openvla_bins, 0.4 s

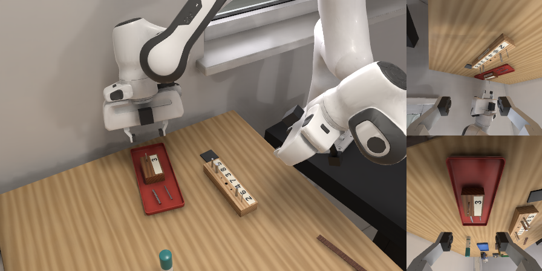R -145 -3 973, 10 92 38, 95 -20 23, 62. L 191 13 862, -51 42 75, -49 57 -66, 68. Camera 1554, 0 -75 -66

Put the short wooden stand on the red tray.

128 125 126 128 128 128 199 128 128 128 128 128 128 216
